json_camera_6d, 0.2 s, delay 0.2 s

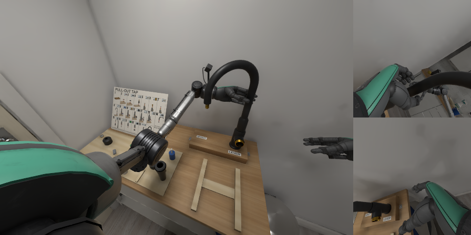R 502 106 438, -74 20 64, 63 -11 77, 96, tips 15 -12 123, 23 106 124, 6 106 125, -10 40 66, -21 39 60. L 295 -77 476, 61 50 -61, -79 31 -53, 45, tips 15 -17 124, 21 -76 125, 4 -77 125, -12 -77 122, -28 -78 109. Base. Head 32 31. Camera 1341, -5 -81 -59
{"right": {"position": [0.502, 0.106, 0.438], "rotation": [-0.227, -0.973, 0.047, 0.630, -0.110, 0.769], "gripper": 0.096, "thumb": [0.015, -0.012, 0.123], "index": [0.023, 0.106, 0.124], "middle": [0.006, 0.106, 0.125], "ring": [-0.010, 0.040, 0.066], "little": [-0.021, 0.039, 0.060]}, "left": {"position": [0.295, -0.077, 0.476], "rotation": [0.073, -0.807, -0.586, -0.787, 0.314, -0.531], "gripper": 0.045, "thumb": [0.015, -0.017, 0.124], "index": [0.021, -0.076, 0.125], "middle": [0.004, -0.077, 0.125], "ring": [-0.012, -0.077, 0.122], "little": [-0.028, -0.078, 0.109]}, "base": [0.000, 0.000, 0.000], "head": [0.566, 0.547]}

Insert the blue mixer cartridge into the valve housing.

{"right": {"position": [0.502, 0.106, 0.438], "rotation": [-0.227, -0.973, 0.047, 0.630, -0.110, 0.769], "gripper": 0.096, "thumb": [0.015, -0.012, 0.123], "index": [0.023, 0.106, 0.124], "middle": [0.005, 0.106, 0.125], "ring": [-0.010, 0.040, 0.066], "little": [-0.021, 0.039, 0.060]}, "left": {"position": [0.281, -0.087, 0.491], "rotation": [0.073, -0.807, -0.586, -0.787, 0.314, -0.531], "gripper": 0.045, "thumb": [0.015, -0.016, 0.124], "index": [0.020, -0.077, 0.125], "middle": [0.004, -0.077, 0.125], "ring": [-0.013, -0.078, 0.122], "little": [-0.028, -0.078, 0.109]}, "base": [0.000, 0.000, 0.000], "head": [0.566, 0.547]}
